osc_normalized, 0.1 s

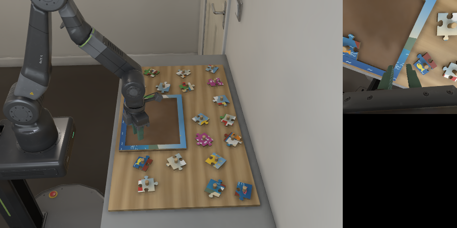R 444 -44 92, 0 1 -100, 47 -88 -1, 27. Base. Camera 521 -913 975, 4 74 -67, 100 -6 -1

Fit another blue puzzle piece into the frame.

[0.020, -0.121, -0.011, -0.003, -0.005, -0.119, 0.50, 0.000, 0.000, 0.000]
